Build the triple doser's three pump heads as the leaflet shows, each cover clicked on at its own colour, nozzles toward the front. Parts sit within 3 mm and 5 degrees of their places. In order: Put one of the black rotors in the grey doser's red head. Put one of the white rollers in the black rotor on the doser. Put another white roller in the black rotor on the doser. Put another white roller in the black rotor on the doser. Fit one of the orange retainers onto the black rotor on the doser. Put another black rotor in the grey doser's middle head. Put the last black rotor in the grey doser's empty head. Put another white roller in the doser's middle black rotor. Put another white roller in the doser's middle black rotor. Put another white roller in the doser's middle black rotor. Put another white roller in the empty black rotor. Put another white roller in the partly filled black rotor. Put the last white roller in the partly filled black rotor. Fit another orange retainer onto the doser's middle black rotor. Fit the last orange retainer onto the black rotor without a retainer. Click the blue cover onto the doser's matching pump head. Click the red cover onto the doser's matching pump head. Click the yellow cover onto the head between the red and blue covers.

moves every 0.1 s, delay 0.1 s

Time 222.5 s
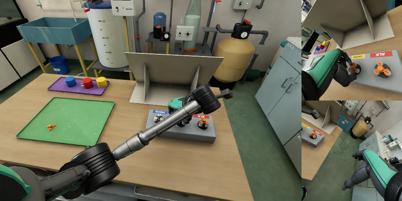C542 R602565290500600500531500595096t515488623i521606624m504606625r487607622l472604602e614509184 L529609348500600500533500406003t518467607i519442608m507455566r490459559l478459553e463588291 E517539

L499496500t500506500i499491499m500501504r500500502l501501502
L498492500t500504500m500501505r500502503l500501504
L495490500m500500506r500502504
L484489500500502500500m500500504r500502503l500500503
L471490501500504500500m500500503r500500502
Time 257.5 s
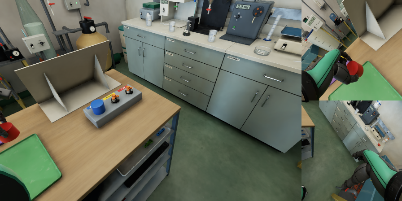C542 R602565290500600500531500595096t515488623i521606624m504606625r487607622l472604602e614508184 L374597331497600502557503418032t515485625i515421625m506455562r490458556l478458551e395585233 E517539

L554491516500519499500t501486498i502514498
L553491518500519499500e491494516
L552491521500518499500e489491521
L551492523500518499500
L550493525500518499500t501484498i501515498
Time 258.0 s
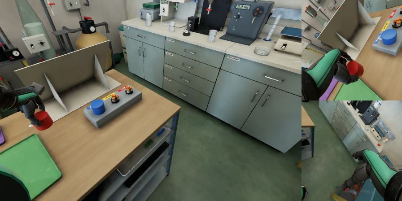C541 R602565290500600500531500595096t515488623i521606624m504606625r487607622l472604602e614509184 L403592341499600502526502403032t515485625i516421625m506455562r490458556l478458551e392583240 E517539

L549494528500519499500
L548494530500519499500
L547494532500518499500
L546495534500518499500
L544496536501518499500
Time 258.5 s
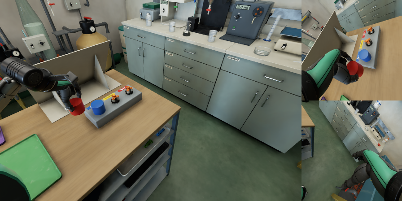C541 R602565290500600500531500595096t515488623i521606624m504606625r487607622l472604602e614509184 L429589356499600501492501400032t515485625i515421625m506455562r490458556l478458551e387575261 E517539

L541496537501518499500
L539497539501518499500
L538498541501518499500t501486498
L538499543501518499500
L537501544501518499500
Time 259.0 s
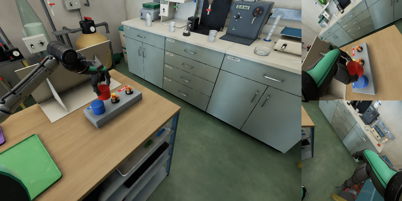C541 R602565290500600500531500595096t515488623i521606624m504606625r487607622l472604602e614509184 L451588376500600501459500409032t515485625i515421625m506455562r490458556l478458551e394568285 E517539

L535503544501518499500
L533505543501518499500
L528508538501515499500
L522511530501511500500
L513512518502506500500
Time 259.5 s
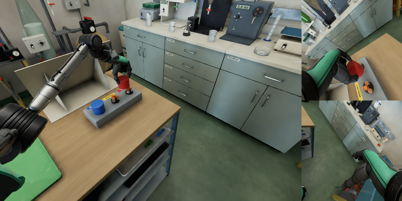C542 R602566290500600500531500595096t515488623i521606624m504606625r487607622l472604602e614509184 L468591397501600500433501426032t515485625i515421625m506455562r490458556l478458551e418567305 E517539

L505511508
L501507502501501500500
hold
L500499501
hold
hold
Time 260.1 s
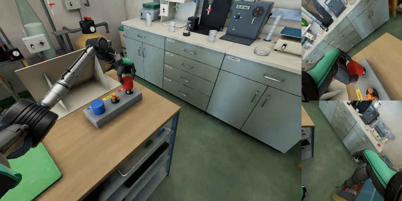C541 R602565290500600500531500595096t515488623i521606624m504606625r487607622l472604602e614509184 L471595401501600501430501429032t515485625i515421625m506455562r490458556l478458551e424566308 E517539

L501499499500498500500
L502499499
L502503500500499500500
L501508500
L500513500
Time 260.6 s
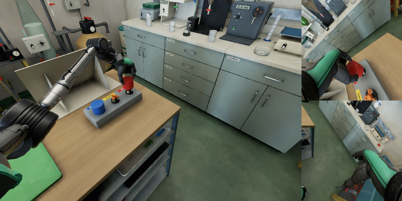C541 R602565290500600500531500595096t515488623i521606624m504606625r487607622l472604602e614509184 L472595401501600501431502427032t515485625i515421625m506455562r490458556l478458551e424566308 E517539

L500515500
L500515500
L500515499
L500511499
L500507500t502485498
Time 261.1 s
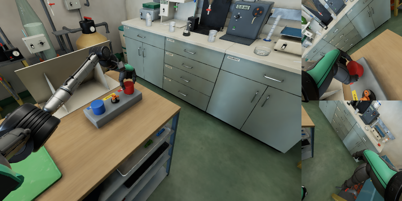C541 R602565290500600500531500595096t515488623i521606624m504606625r487607622l472604602e614509184 L472603401501600501431501427032t515485625i515421625m506455562r490458556l478458551e424569307 E517539

L500505500
L500505500
hold
hold
hold
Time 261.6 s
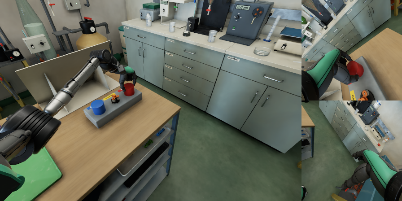C541 R602565290500600500531500595096t515488623i521606624m504606625r487607622l472604602e614509184 L472605401501600502431502427032t516486625i516422625m506455562r490458556l478458551e425569307 E517539

L500500500
L500497500
L500497500
L500497500
Li501513498
hold
Lt500489499i500509499
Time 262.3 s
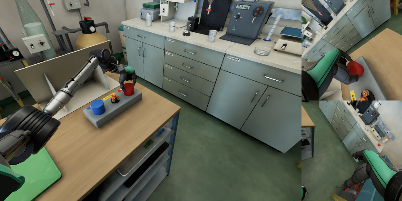C542 R602565290500600500531500595096t515488623i521606624m504606625r487607622l472604602e614509184 L472605401501600501431502427034t516487625i515422625m506455562r490458556l478458551e424569306 E517539

L500498500t500496500i500503500
L500499500t500501500i500499500
L500500500t500501500i500499500
Lt500501500i500498500
L500499500t500502500i500498500
L500497500t500505500i500494500m500501502r500501501l500501501
L500493500t500511499i500489500m500501506r501503503
L499488499i500489500r500502506l501502505
L497479495t500506500m500500506l501501504
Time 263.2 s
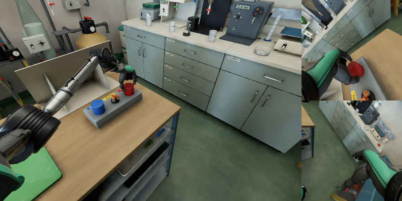C541 R602565290500600500531500595096t515488623i521606624m504606625r487607622l472604602e614509184 L472603401501600501431502427043t516493625i515415626m506456565r490459557l478459551e424569307 E517539

L492472489500499500500m500500506l501502504
L483473478500500500500t499500500r500500502l501502503
L475477467m500500504r500500502
L469483462r500500502l500500502
L466488460r500500502
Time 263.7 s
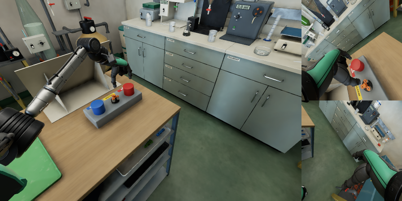C542 R602566290500600500531500595096t515488623i521606624m504606625r487607622l472604602e613509184 L465591392501600502431502427052t515499624i515408625m506456573r490460563l479462557e413568302 E517539

L464492461499499499500r500500502
L462494462499497500500l500499501
L461496463499496500500
L460498464499494500500e467489458
L459499466499492500500e477499458
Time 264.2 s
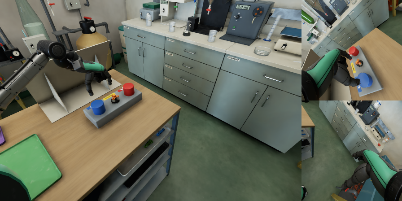C541 R602565290500600500531500595096t515488623i521606624m504606625r487607622l472604602e614509184 L445586371501600503434503425052t515499624i515408625m506456574r490460566l478461559e390565283 E517539

L457501469499491500500e488511459
L455502471498489500500e497519461
L452503473498486500500
L451504475499484501500
L450505477499483501500
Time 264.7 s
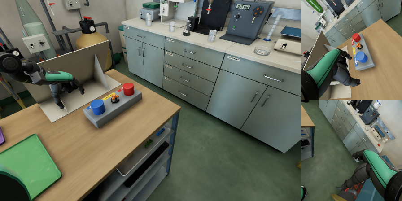C542 R602565290500600500531500595096t515488623i521606624m504606625r487607622l472604602e614508184 L421586355502600502450503413052t515499624i515408625m506456574r490460566l478461559e385572260 E517539

L449506480499481501500
L448507483499479501500
L447508485499477500500
L447509487499476500500
L447510490499474501500
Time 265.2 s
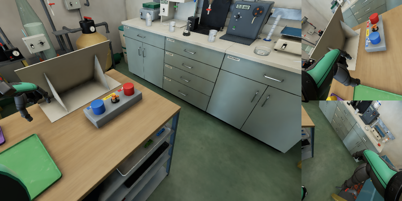C542 R602565290500600500531500595096t515488623i521606624m504606625r487607622l472604602e614508184 L394589345501600503485503401052t515499624i515408625m506456574r490460566l478461559e389579246 E517539

L447510493500473501500
L449510496500472501500
L451510498500472501500e499498501
L454510499500472501500
L456511500500472501500
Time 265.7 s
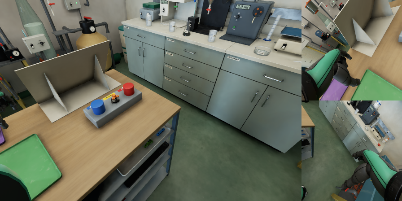C541 R602565290500600500531500595096t515488623i521606624m504606625r487607622l472604602e614508184 L367594343500600502533502406052t515499624i515408625m506456574r490460566l478461559e390581243 E517539

L458511502500472501500
L459511504500472501500
L461512505500472501500
L462512505500471501500
L464513505500471501500
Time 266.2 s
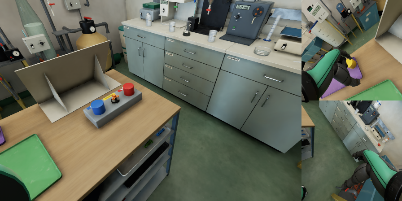C541 R602565290500600500531500595096t515488623i521606624m504606625r487607622l472604602e614509184 L344600345500600501576501435052t515499624i516408625m506456574r490460566l478461559e389579251 E517539

L466514506500472501500e495488525
L468516506500474501500
L472517506500477502500
L481515504500484502500
L490512501500492501500
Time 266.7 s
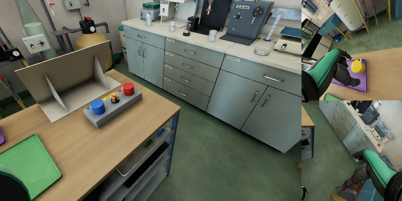C541 R602565290500600500531500595096t515488623i521606624m504606625r487607622l472604602e614509184 L327608348499600501598501478052t515499624i516408625m506456574r490460566l478461559e387573265 E517539

L495508499
L499503499500499500500
hold
L500500500
L500501500500502500500
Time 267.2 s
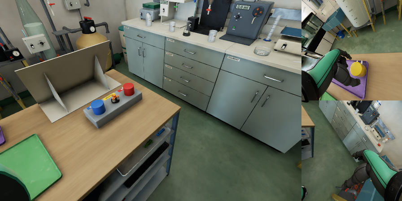C541 R602565290500600500531500595096t515488623i521606624m504606625r487607622l472604602e614509184 L324611349498600501599502486052t515499624i515408625m506456574r490460566l478461559e387572268 E517539

L500505500500511500500
L500508500500520500500
L499510500499524500500
L499509500500523500500
L500505500500515500500
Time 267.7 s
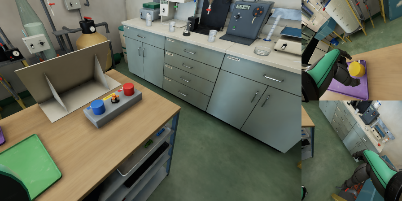C541 R602565290500600500531500595096t515488623i521606624m504606625r487607622l472604602e614509184 L324614349498600500592502461052t515499624i516408625m506456574r490460566l478461559e387574263 E517539

L500501500
hold
hold
L500502499t500494500i499505500
L500505499t500488500i499511500
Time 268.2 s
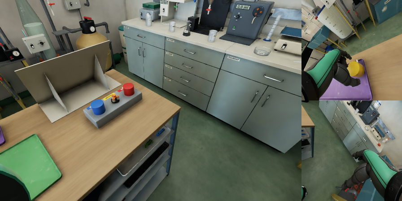C542 R602565290500600500531500595096t515488623i521606624m504606625r487607622l472604602e614509184 L324616349498600501586502450052t515499624i515408625m506456574r490460566l478461559e387575261 E517539

L500506499t500487500i500512500
L500505499t500489500i500511500
Li501506500m500500499
Lt501484498i501515498m500500497r500500498l501500498
L500501500t502474495i503525495r500500497
